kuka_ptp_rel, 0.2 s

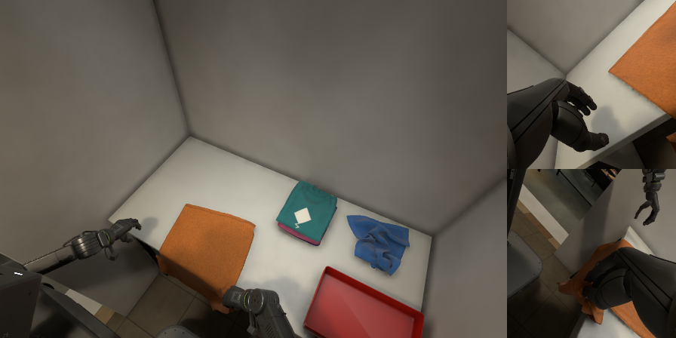R joints 36 56 -74 104 95 -48 -72, 348 -152 38, -1 7 -100, -17 98 7, 0, tips 13 38 102, 19 48 105, 3 49 106, -11 43 102, -23 45 92. L joints -35 47 0 131 3 -48 48, 369 309 95, 20 2 -98, -98 -7 -20, 37, tips 12 -15 105, 18 -64 105, 3 -65 105, -10 -65 102, -23 -67 92. Torso joints 820. Base. Camera 205 -329 1069, 54 31 -78, 49 -87 -1

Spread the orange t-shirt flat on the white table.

R: PTP_REL {A1 -0.02, A2 0.05, A3 -0.01, A4 0.09, A5 -0.05, A6 0.04, A7 0.04}
L: PTP_REL {A1 12.83, A2 -1.21, A3 -6.47, A4 -4.34, A5 4.09, A6 -5.79, A7 -2.37}
L: GRIP(40.5)
L: SET_thumb({thumb_x -0.1, thumb_y 1.0, thumb_z 0.0})
L: SET_index({index_x 0.0, index_y -1.3, index_z 0.0})
L: SET_middle({middle_x 0.0, middle_y -1.3, middle_z 0.0})
L: SET_ring({ring_x 0.0, ring_y -1.3, ring_z 0.0})
L: SET_little({little_x 0.0, little_y -1.4, little_z 0.0})
